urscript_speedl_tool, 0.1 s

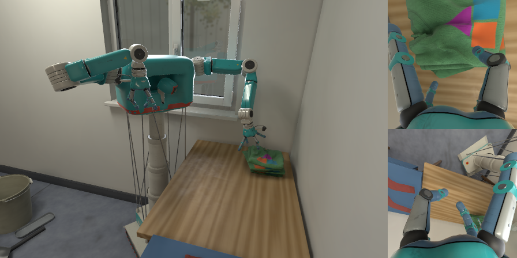R -216 283 939, 0 100 0, 68 0 74, 26, tips 0 -20 123, 96 0 108, 0 20 123, -96 0 108. L 380 615 1274, 31 95 5, 38 -8 -92, 96, tips 0 54 123, 96 0 108, 0 -55 124, -97 0 108. Base. Camera 1560, 1 38 93, 100 -3 0

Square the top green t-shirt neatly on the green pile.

speedl(in_tool([0.000, 0.000, 0.000, 0.00, 0.00, 0.00]), a=5) # right
rq_move(202) # right
set_thumb([0.000, 0.000, 0.000]) # right
set_index([0.000, 0.000, 0.000]) # right
set_middle([0.000, 0.000, 0.000]) # right
set_ring([0.000, 0.000, 0.000]) # right
speedl(in_tool([-0.095, -0.016, 0.028, -0.05, 0.15, 0.50]), a=5) # left
rq_move(60) # left
set_thumb([0.000, 0.000, 0.000]) # left
set_index([0.000, 0.000, 0.000]) # left
set_middle([0.000, 0.000, 0.000]) # left
set_ring([0.000, 0.000, 0.000]) # left
set_base([0.000, 0.000, 0.00])
